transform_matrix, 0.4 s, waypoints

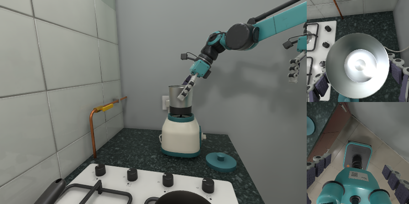R 423 80 300, 0 0 -100, 0 -100 0, 116. L 589 513 250, 15 55 -82, 97 -26 0, 99. Camera -31 744 361, 96 -18 -20, -19 -98 -3
right matrix: 1.000 0.001 -0.002 0.423 0.001 -1.000 -0.002 0.080 -0.002 0.002 -1.000 0.300; gripper: 0.116
left matrix: 0.212 0.966 0.148 0.589 0.791 -0.258 0.555 0.513 0.574 0.000 -0.819 0.250; gripper: 0.099

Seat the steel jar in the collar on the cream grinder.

right matrix: 1.000 0.001 -0.001 0.423 0.001 -1.000 -0.001 0.080 -0.001 0.001 -1.000 0.300
left matrix: 0.212 0.966 0.148 0.587 0.791 -0.259 0.555 0.511 0.574 0.000 -0.819 0.246; gripper: 0.089
